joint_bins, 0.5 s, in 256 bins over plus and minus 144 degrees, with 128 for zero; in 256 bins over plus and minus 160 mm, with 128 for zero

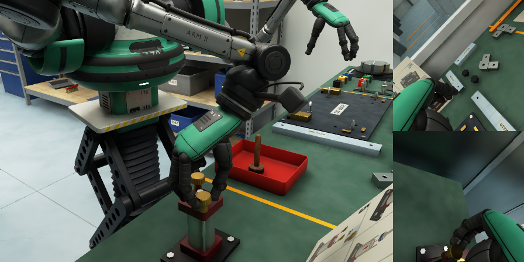R joints 114 21 -121 88 105 -105 170, 460 -158 141, 0 1 -100, -37 -93 -1, 18, tips 15 29 124, 24 62 125, 6 62 125, -10 43 56, -22 41 51. L joints -15 52 61 130 74 -103 6, 316 447 258, 1 0 -100, -100 0 -1, 96, tips 15 12 123, 21 -106 124, 4 -106 125, -12 -107 122, -28 -104 102. Torso joints 320. Base. Camera 777 -443 435, -69 60 -40, 66 75 -2

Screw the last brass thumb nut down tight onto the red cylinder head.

134 133 125 144 112 138 105 68 127 118 130 129 136 129 128 135 129 128 128 128 128 128 128 128 128 128 128 128 128 128 255 128 128 128 128 128 128 128 128 128 128 128 128 128 128 128 127 128 128 128
